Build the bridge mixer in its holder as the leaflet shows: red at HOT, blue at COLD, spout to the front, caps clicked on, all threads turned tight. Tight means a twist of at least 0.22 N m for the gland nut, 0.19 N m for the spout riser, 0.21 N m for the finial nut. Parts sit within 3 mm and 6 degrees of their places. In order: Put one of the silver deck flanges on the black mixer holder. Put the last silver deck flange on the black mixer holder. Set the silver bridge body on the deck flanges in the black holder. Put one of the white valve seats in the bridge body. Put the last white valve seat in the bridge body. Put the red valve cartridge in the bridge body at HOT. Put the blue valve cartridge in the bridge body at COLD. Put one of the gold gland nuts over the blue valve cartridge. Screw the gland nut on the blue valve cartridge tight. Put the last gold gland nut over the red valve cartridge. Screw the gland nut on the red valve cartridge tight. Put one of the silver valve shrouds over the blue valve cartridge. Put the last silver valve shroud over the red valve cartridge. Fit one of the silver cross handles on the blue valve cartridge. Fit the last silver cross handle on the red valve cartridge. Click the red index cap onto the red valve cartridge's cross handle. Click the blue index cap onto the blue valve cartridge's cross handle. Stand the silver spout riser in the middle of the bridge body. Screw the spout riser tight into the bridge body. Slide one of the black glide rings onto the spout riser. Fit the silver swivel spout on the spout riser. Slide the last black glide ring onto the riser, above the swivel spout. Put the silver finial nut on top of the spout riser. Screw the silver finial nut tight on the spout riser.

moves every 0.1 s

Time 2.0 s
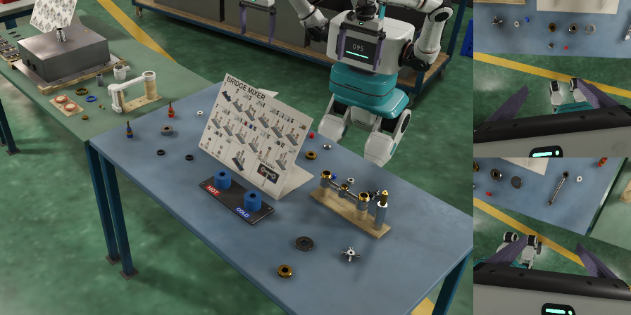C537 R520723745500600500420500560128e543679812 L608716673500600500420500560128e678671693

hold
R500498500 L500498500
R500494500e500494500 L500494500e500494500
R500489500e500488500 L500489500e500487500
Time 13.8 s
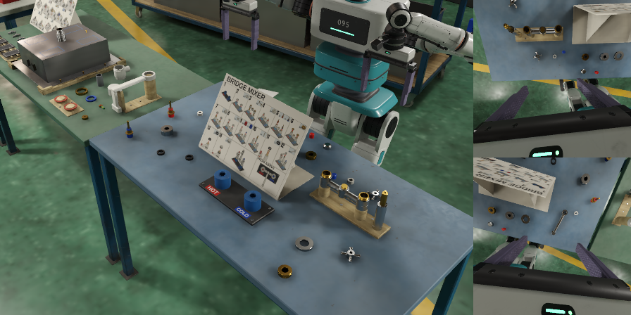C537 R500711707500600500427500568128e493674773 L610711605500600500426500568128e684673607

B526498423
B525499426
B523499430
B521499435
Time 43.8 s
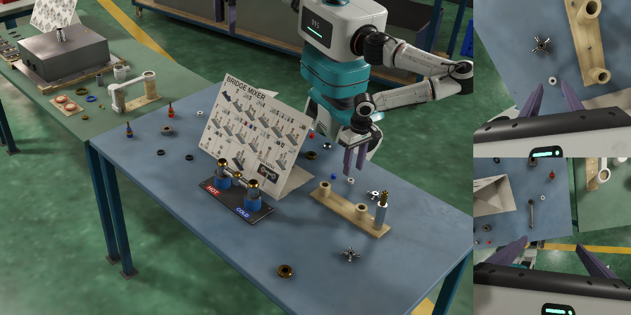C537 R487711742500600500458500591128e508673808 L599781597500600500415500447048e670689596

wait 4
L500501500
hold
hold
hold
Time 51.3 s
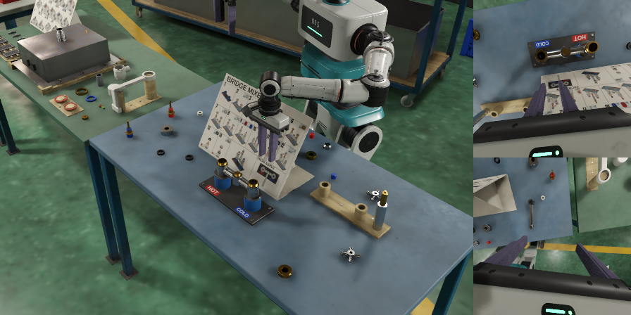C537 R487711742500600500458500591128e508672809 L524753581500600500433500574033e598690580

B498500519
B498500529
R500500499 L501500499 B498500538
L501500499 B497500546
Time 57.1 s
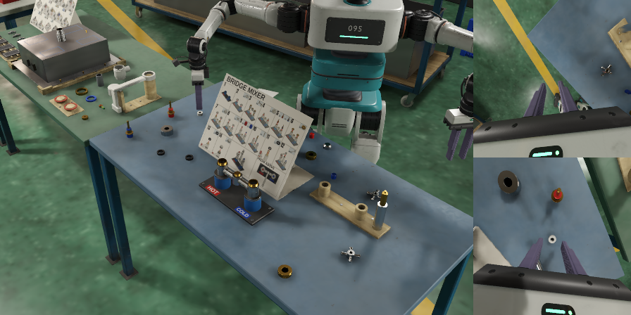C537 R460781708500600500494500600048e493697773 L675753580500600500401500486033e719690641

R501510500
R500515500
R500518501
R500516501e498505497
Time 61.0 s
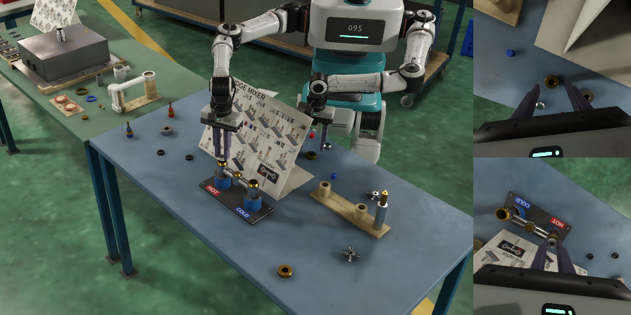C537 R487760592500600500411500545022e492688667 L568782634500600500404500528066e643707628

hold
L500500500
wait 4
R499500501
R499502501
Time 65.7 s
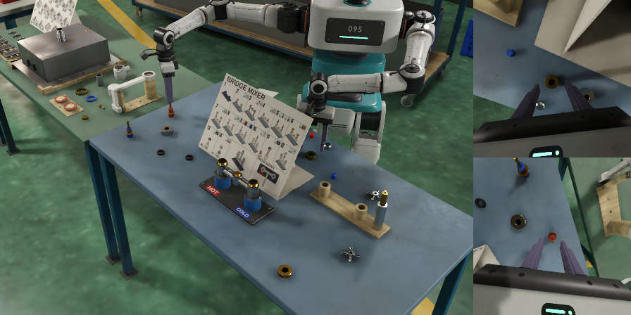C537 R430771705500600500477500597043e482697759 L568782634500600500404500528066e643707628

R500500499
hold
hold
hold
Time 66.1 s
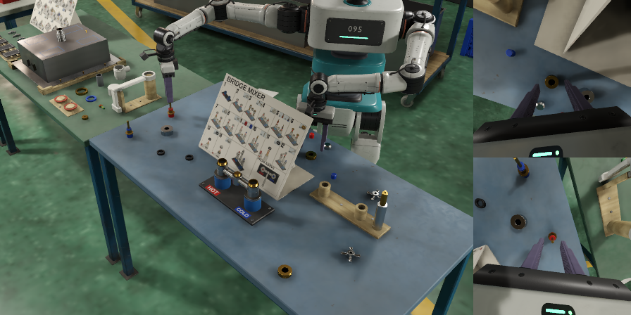C537 R430771705500600500477500597043e482697758 L568782634500600500404500528066e643707628

R500507500
R500516501
R500526501e501505500
R501531501
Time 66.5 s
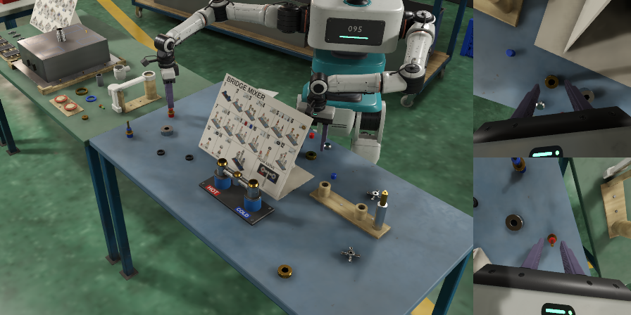C537 R430780705500600500477500597043e482698758 L568782634500600500404500528066e643707628

R501527500
R500519501499500500465
R500510501
R500503500500500500500
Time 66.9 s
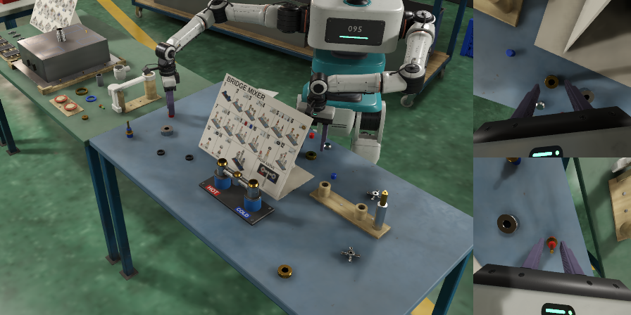C537 R431787705500600500477500597031e481699757 L568782634500600500404500528066e643707628

hold
R500500500
hold
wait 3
R504491493500498500500
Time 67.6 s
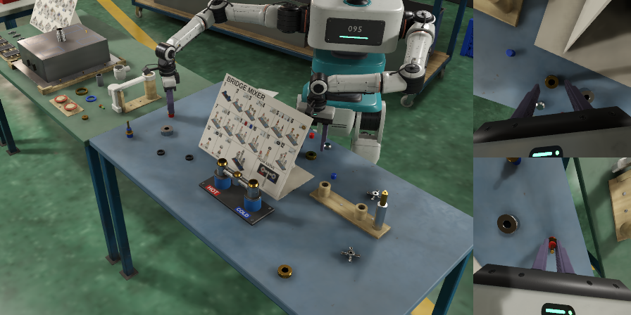C537 R431787705500600500477500597018e481699757 L568782634500600500404500528066e643707628

R508481484500496500500
R515477470500492500500e495499491
R522476457500487500500e491498483
R526477448500486500500e489496477
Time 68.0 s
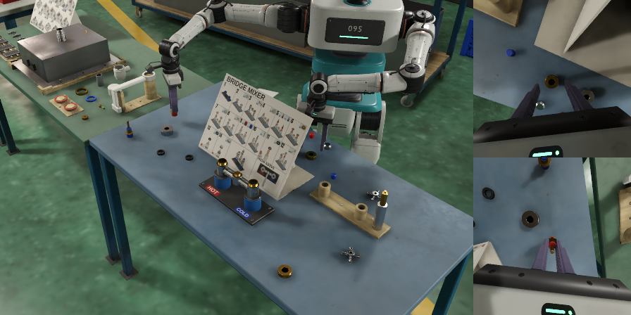C537 R437777692500600500465500594018e480698753 L568782634500600500404500528066e643707628

R528479446500487499500e487495470
R528479444500488499500e487493466
R528480444500489500500
R528482444500489500500
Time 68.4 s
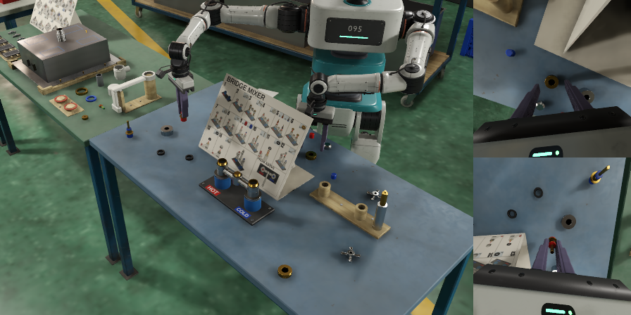C537 R449768668500600501448499585018e474695738 L568783634500600500404500528066e643707628

R528483444499490500500
R529484443499490499500
R529484443500490500500
R528485443500490500500e503488447
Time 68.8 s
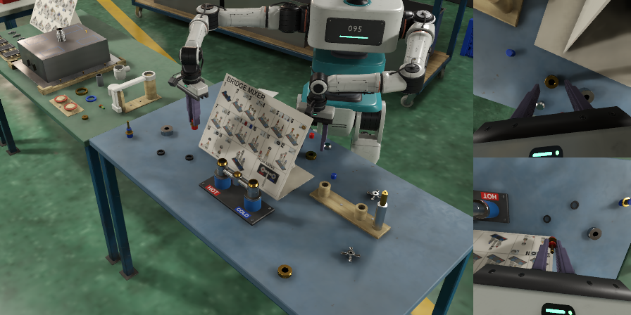C537 R461761643500600501435500576018e471690717 L568782634500600500404500528066e643707628

R528486443499490500500e507487447
R528486443499489500500e512488446
R529487443499488500500e517490445
R529489443499487500500e522492446
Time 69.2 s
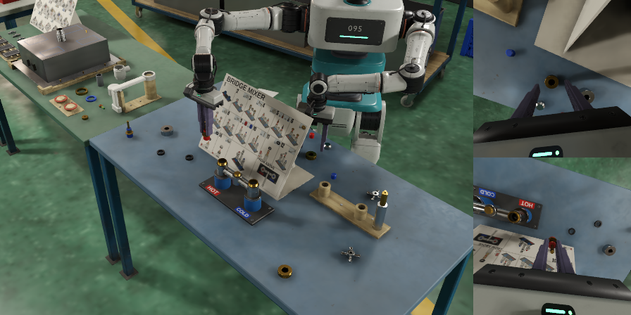C537 R474755617501600501423500564018e477685692 L568783634500600500404500528066e643707628

R528491445499487501500e527494447
R524495452499487501500e528498454
R519499462499487500500e526500462
R512505474499492500500
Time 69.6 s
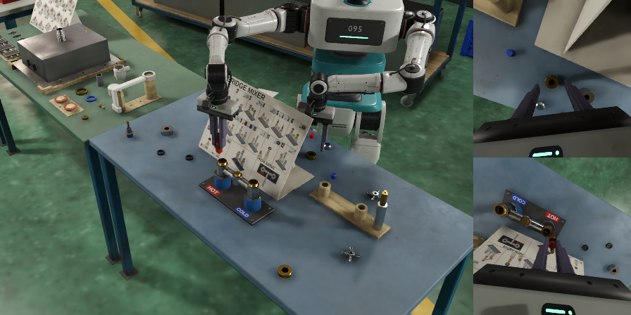C537 R485753596501600501412500548018e489684671 L568782634500600500404500528066e643707628

R506509485499497501500
R502508493
R500505498
hold
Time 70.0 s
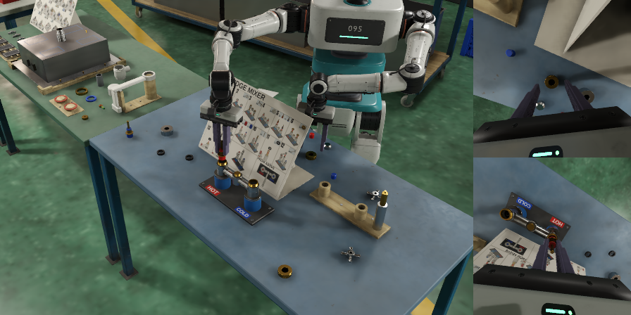C537 R487756592500600500411500545018e492685667 L568782634500600500404500528066e643707628

R500501501
R500501501
hold
hold
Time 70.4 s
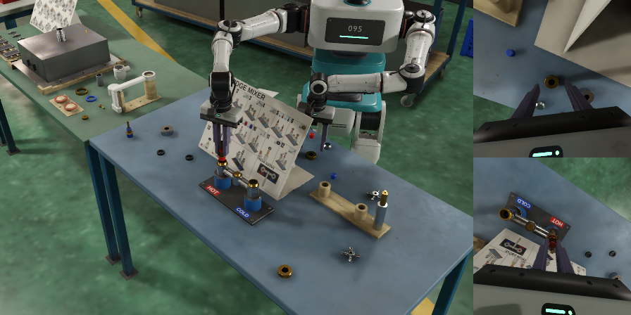C537 R487756592500600500411500545018e492685667 L568782634500600500404500528066e643707628

hold
R500505500
R500510500
R500512500
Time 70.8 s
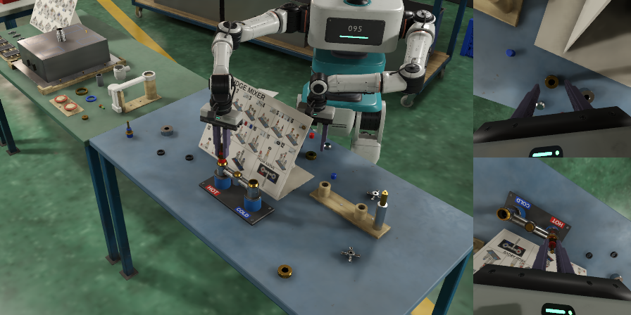C537 R486759592500600500411500545018e492686667 L568782634500600500404500528066e643707628

R500512500
R500510500
R500506500
R500503500
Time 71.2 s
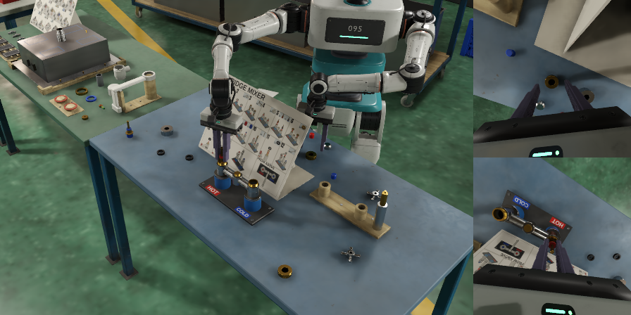C537 R486763592500600500411500545018e492688667 L568782634500600500404500528066e643707628

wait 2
R500502500500500500514
R500499500
R500489500
R500476500
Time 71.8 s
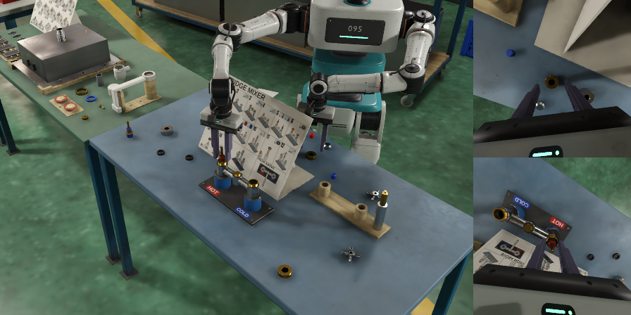C537 R486761592500600500411500545032e492687667 L568783634500600500404500528066e643707628

R499466501
R496463504500501500500
R484471512498506501500
R471482522496511502500
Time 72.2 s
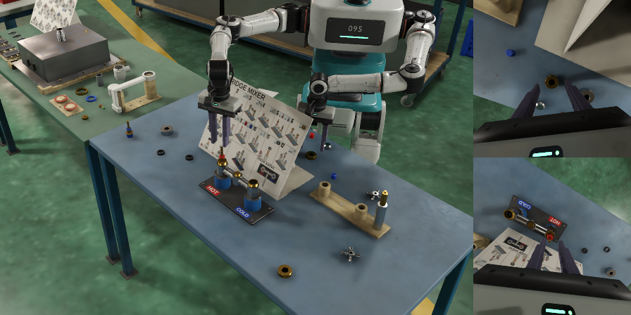C537 R484747594499600498413500549032e489681671 L568782634500600500404500528066e643707628

R459493531496513503500
R452500537496514503504
R450506539496514503500
R450509539496512503505
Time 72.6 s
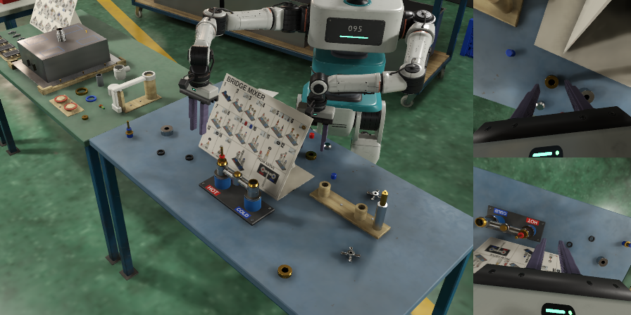C537 R464746610493599492425500566036e478683690 L568782634500600500404500528066e643707628

R451511539497511503500
R451513539497511503500
R451514539497510503500
R451515539498510504503
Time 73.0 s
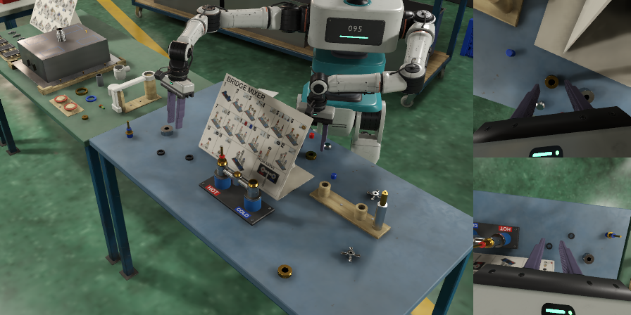C537 R442751627487599488436501577037e472687707 L568782634500600500404500528066e643707628

R451515538498511504500
R451516538498511504500
R451516539498510504500
R452517539498511505503
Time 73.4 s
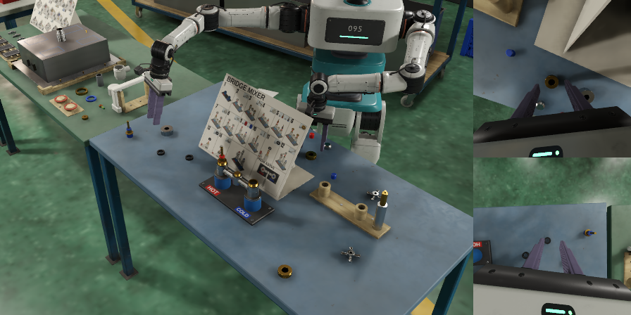C537 R420758645480597488450500586040e471691718 L568782634500600500404500528066e643707628

R452517539497512505500
R452517538498513505500
R457515534498513506500
R465513527498512506500
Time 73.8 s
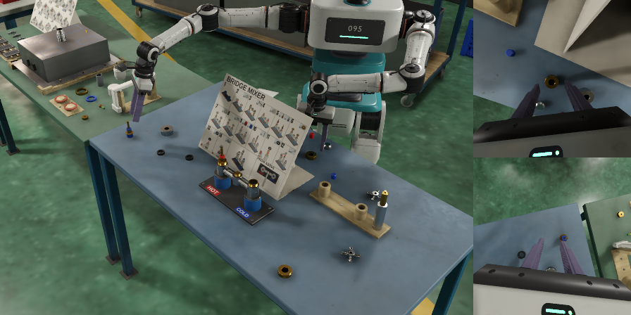C537 R400766661471595489467500594043e471692722 L568782634500600500404500528066e643707628

R475509520499509504500
R483506513500506503500
R491505506
R498504502
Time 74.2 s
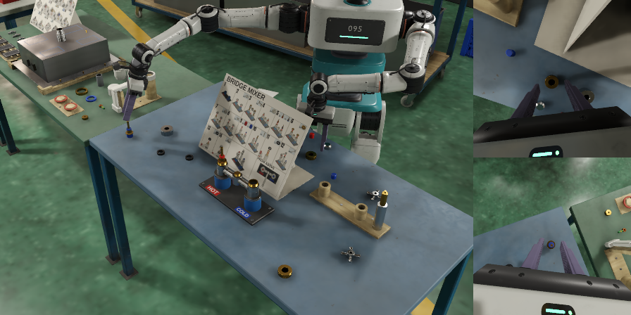C537 R392769668466594492477500597043e471693721 L568782634500600500404500528066e643707628

R500503500
R500502500
hold
hold
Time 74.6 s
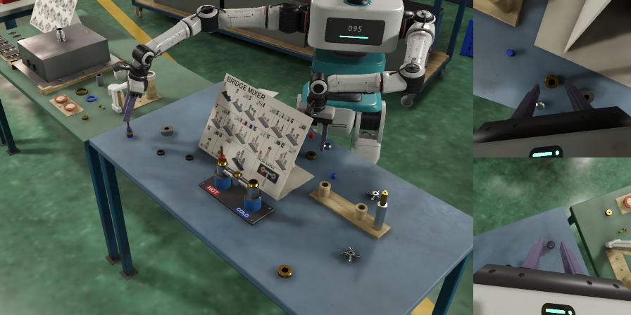C537 R392770668465593492477500597043e471693721 L568782634500600500404500528066e643707628

hold
R500507500
R500516500
R501525500
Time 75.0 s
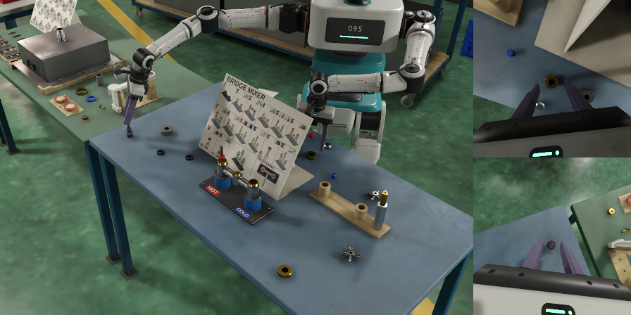C537 R392775668465593492477500597043e471694720 L568782634500600500404500528066e643707628

R501530501
R501527501
R500519501500500500465
R500510500
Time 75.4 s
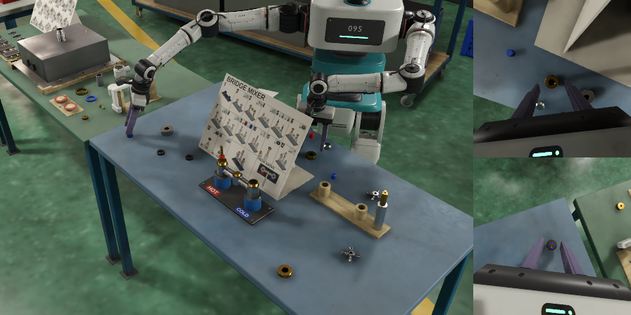C537 R392785668465593492477500597043e472696717 L568782634500600500404500528066e643707628

hold
R500501500
hold
R500500500
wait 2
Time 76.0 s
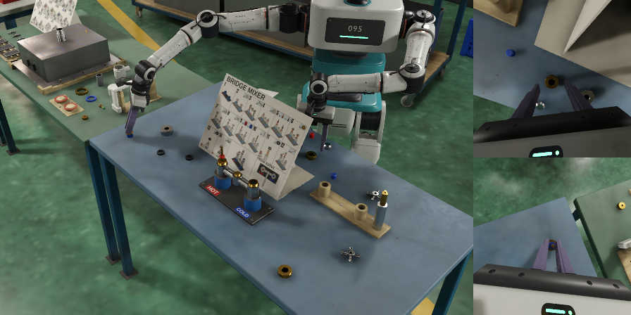C537 R392786668465593492477500597018e472696716 L568782634500600500404500528066e643707628

hold
R504492494
R508484485500498500500
R516480471500493500500
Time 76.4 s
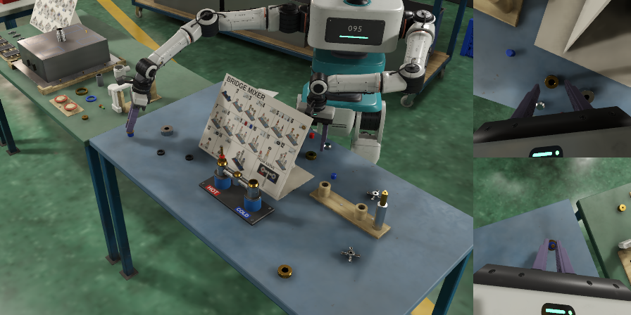C537 R394781664465593491474500597018e471695717 L568782634500600500404500528066e643707628

R524480459499489500500
R529481452500489500500
R532483450500489500500
R534484450500490500500
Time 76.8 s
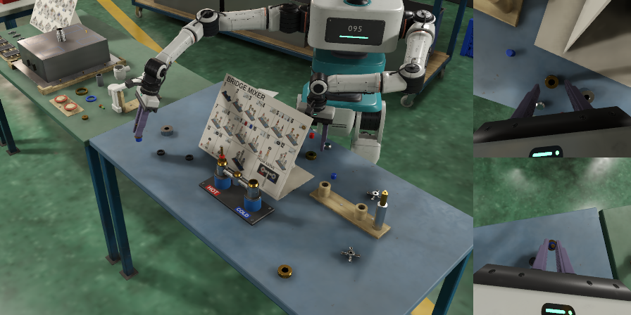C537 R408773642467593485458500591018e472694713 L568782634500600500404500528066e643707628

R536484451500491500500
R538484452500491500500e503494478 Le500500500
R539486453500492500500e504493476
R541486454499492500500e505495476
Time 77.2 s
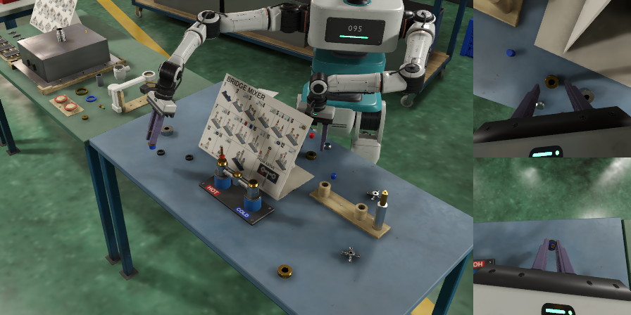C537 R424766621469593481447499585018e473692704 L568782634500600500404500528066e643707628

R542487455499492499500e506496474
R544487457500492499500e508496473
R545487459500492500500e509495474
R546488460500492500500e511493474
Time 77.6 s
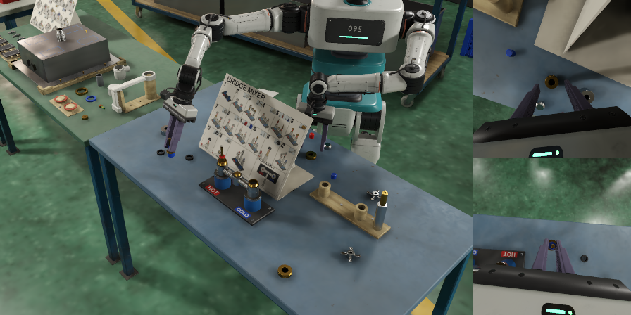C537 R444761602472593477437500577018e476690692 L568782634500600500404500528066e643707628

R548488461500492500500
R549489463500492500500
R550489464499492499500
R552489466499492499500
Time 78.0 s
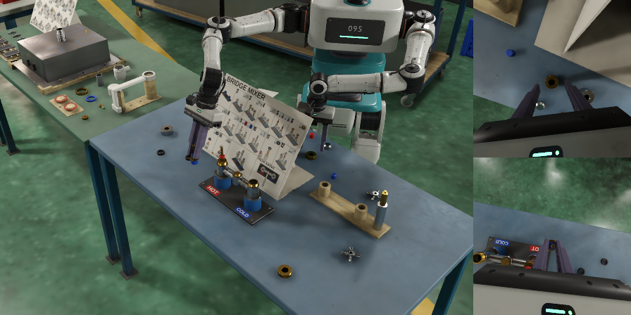C537 R466756586476593474428500569018e482687680 L568782634500600500404500528066e643707628

R553490468500491500500
R554491469500491500500
R555492471500490500500
R555494473500489500500
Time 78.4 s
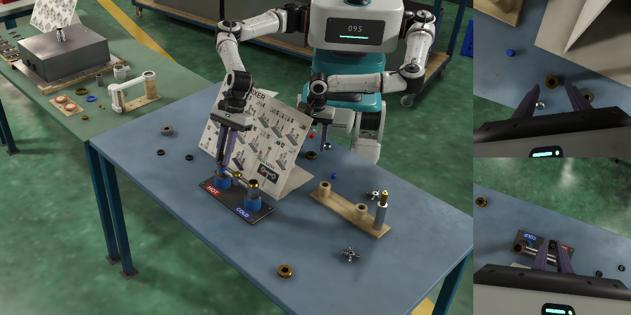C537 R490752572479593471418500558018e491686667 L568782634500600500404500528066e643707628

R554495475499489500500
R547498480499490500500
R537501485500491500500
R524505490500494499500
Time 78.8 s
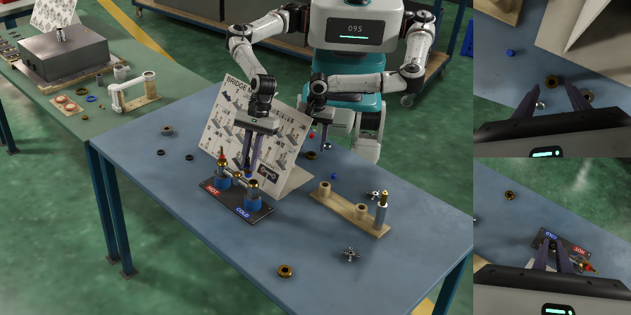C537 R509752564484593468411500545018e501686659 L568782634500600500404500528066e643707628

R514508495
R506508498
R502505499
R500503500
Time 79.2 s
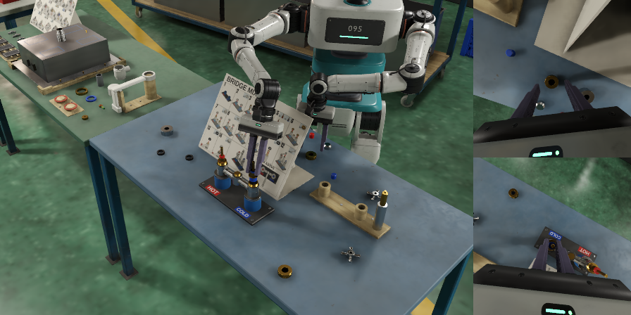C537 R511755563484593468411501545018e502687657 L568782634500600500404500528066e643707628

hold
hold
hold
R500502501 L500505500
R500503501 L500510500
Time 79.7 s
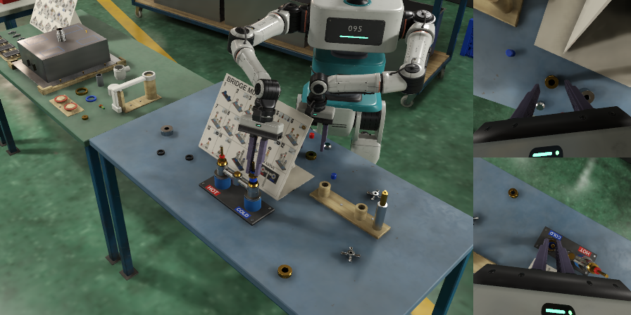C537 R511755563484593468411501545018e502688657 L568783634500600500404500528066e643707628

R500506500 L500515500
R500509500 L501518500
R501512500 L501516500
R500512500 L500511500500500500463
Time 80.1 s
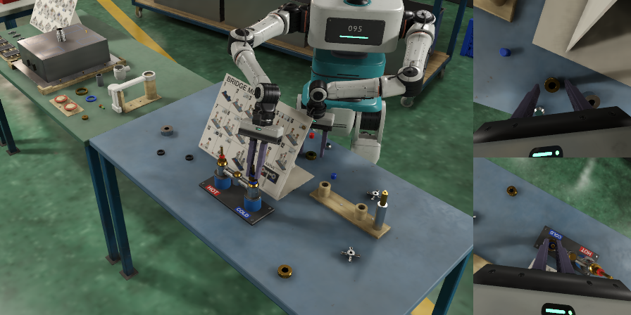C537 R511759563484593468411501545018e502689657 L569790634500600500404500528066e643711629

R500509500 L500507500
R500506500 L500503500
R500503500
hold
